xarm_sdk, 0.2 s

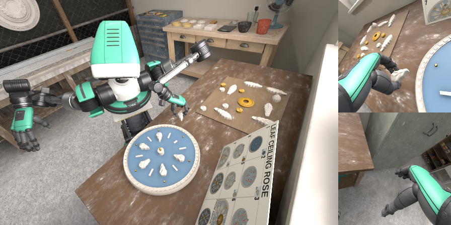R 284 -414 1021, -2 2 -100, 93 -36 -2, 96, tips 15 -12 123, 21 106 124, 4 107 126, -12 107 121, -28 104 102. L 370 210 889, 1 1 -100, -35 -94 -1, 25, tips 14 -28 124, 23 -67 125, 6 -69 125, -10 -43 56, -22 -42 51. Base. Camera 919 -79 1486, -68 28 -68, 46 88 -10
right.set_servo_cartesian([284.5, -414.4, 1020.7, -178.8, -0.5, 69.1])
right.set_gripper_position(850)
right.move_thumb(15.1, -12.2, 123.0)
right.move_index(21.1, 105.9, 124.1)
right.move_middle(3.9, 106.7, 125.5)
right.move_ring(-12.2, 106.9, 121.3)
right.move_little(-28.3, 104.3, 102.3)
left.set_servo_cartesian([369.7, 209.7, 889.3, -179.4, -0.3, -20.5])
left.set_gripper_position(225)
left.move_thumb(14.3, -27.6, 124.0)
left.move_index(23.1, -67.2, 125.0)
left.move_middle(5.9, -69.0, 125.1)
left.move_ring(-10.5, -42.8, 55.6)
left.move_little(-22.1, -42.1, 50.9)
base.move(0.0, 0.0, 0.0)

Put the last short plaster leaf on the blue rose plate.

right.set_servo_cartesian([284.5, -414.0, 1020.6, -178.8, -0.5, 69.1])
right.move_thumb(14.9, -12.0, 123.1)
right.move_index(21.1, 105.6, 124.3)
right.move_middle(3.9, 106.5, 125.5)
right.move_ring(-12.1, 106.7, 121.3)
right.move_little(-28.3, 103.7, 102.7)
left.set_servo_cartesian([372.3, 183.7, 889.0, -179.8, 0.0, -30.0])
left.set_gripper_position(97)
left.move_thumb(16.6, -53.5, 115.0)
left.move_index(22.3, -56.7, 121.9)
left.move_middle(5.6, -54.3, 119.2)
left.move_ring(-10.7, -42.6, 56.0)
left.move_little(-21.5, -41.8, 51.4)
base.move(-0.1, 0.1, 0.0)
